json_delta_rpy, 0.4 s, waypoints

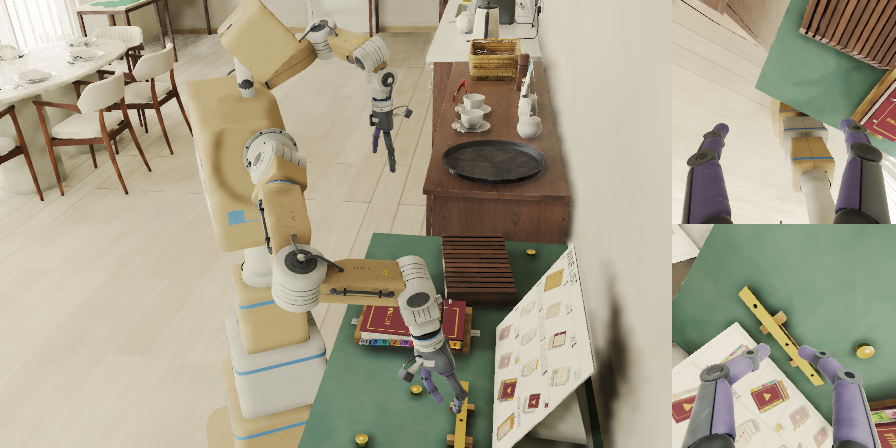R 256 -618 86, 21 -14 -97, -33 92 -21, 32, tips 0 -25 146, 0 24 146. L 394 111 304, 0 0 -100, 0 -100 0, 126, tips 0 75 146, 0 -74 147. Base. Camera -166 -1446 1007, 22 85 -48, 96 -28 -6

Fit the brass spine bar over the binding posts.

{"right": {"position": {"x": 35.4, "y": 5.0, "z": -2.4}, "rotation": {"roll": 3.8, "pitch": 9.6, "yaw": 26.5}, "thumb": {"thumb_x": 0.0, "thumb_y": -0.1, "thumb_z": 0.0}, "index": {"index_x": 0.0, "index_y": 0.1, "index_z": 0.0}}, "left": {"position": {"x": 0.0, "y": 0.0, "z": -0.1}, "rotation": {"roll": -0.1, "pitch": 0.1, "yaw": 0.0}}, "base": {"forward": 0.0, "left": -0.1, "turn_left": 0.0}}
